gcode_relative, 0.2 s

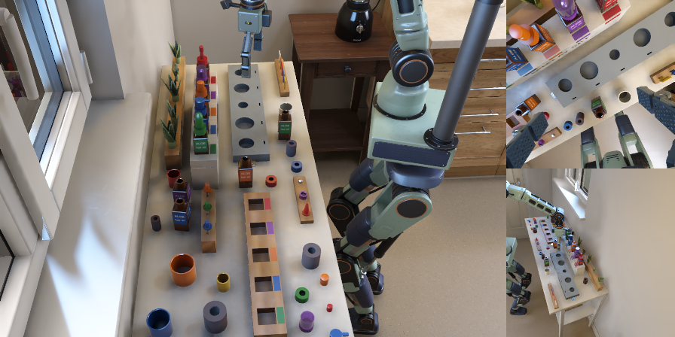R 465 2 260, 0 0 -100, 0 -100 0, 138. Base. Camera 180 1248 1067, 16 -70 -69, -97 -22 0

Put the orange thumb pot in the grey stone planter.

M100 (base) -3.2 28.1 0.0
